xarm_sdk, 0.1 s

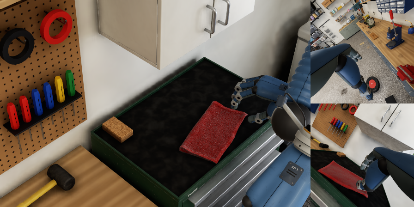R 159 -506 119, 16 -53 -83, 24 -79 56, 57, tips 26 34 198, 37 116 200, 7 116 199, -22 116 193. L 770 -57 460, 0 0 -100, -100 0 0, 154, tips 26 17 196, 37 -167 198, 7 -168 200, -22 -169 194. Camera 1415 230 1418, -54 -51 -67, -70 72 1
right.set_servo_cartesian([159.0, -506.5, 119.4, 146.0, 0.0, 17.0])
right.set_gripper_position(313)
right.move_thumb(26.4, 33.7, 197.5)
right.move_index(37.0, 116.2, 199.7)
right.move_middle(6.9, 116.1, 199.4)
right.move_ring(-21.8, 116.3, 193.4)
left.set_servo_cartesian([769.7, -57.1, 459.6, 179.9, 0.1, -90.0])
left.set_gripper_position(850)
left.move_thumb(26.4, 17.3, 196.4)
left.move_index(37.1, -167.0, 198.5)
left.move_middle(7.1, -167.7, 199.6)
left.move_ring(-22.1, -168.5, 193.7)

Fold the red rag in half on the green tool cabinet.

finish()
